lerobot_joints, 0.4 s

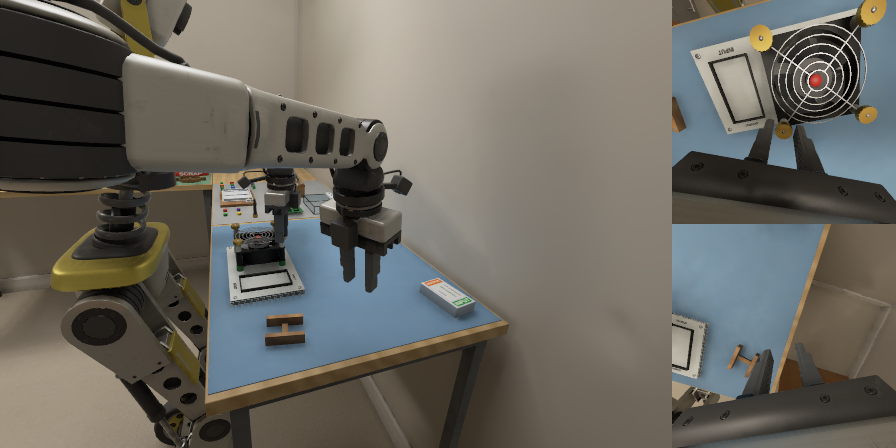R joints 116 83 -122 120 -91 74 5, 372 -349 152, 13 8 -99, 52 -85 0, 31. L joints 90 9 -105 112 -95 76 -101, 303 -24 97, 0 0 -100, 41 91 0, 28. Torso joints 431. Base. Camera 190 -723 399, 32 88 -36, 94 -33 5
{"right_j1.pos": 115.9, "right_j2.pos": 83.0, "right_j3.pos": -122.5, "right_j4.pos": 119.7, "right_j5.pos": -91.4, "right_j6.pos": 74.1, "right_j7.pos": 4.7, "right_grip.pos": 29, "left_j1.pos": 90.3, "left_j2.pos": 9.3, "left_j3.pos": -105.3, "left_j4.pos": 111.7, "left_j5.pos": -95.2, "left_j6.pos": 75.9, "left_j7.pos": -101.1, "left_grip.pos": 26, "t1.pos": 430.7, "forward.pos": 0.0, "left.pos": 0.0, "turn_left.pos": 0.0}

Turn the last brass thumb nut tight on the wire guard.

{"right_j1.pos": 116.0, "right_j2.pos": 83.1, "right_j3.pos": -122.4, "right_j4.pos": 119.7, "right_j5.pos": -91.4, "right_j6.pos": 74.2, "right_j7.pos": 4.7, "right_grip.pos": 29, "left_j1.pos": 89.5, "left_j2.pos": 9.4, "left_j3.pos": -104.4, "left_j4.pos": 111.6, "left_j5.pos": -95.8, "left_j6.pos": 77.2, "left_j7.pos": -48.9, "left_grip.pos": 26, "t1.pos": 429.9, "forward.pos": 0.0, "left.pos": 0.0, "turn_left.pos": 0.0}
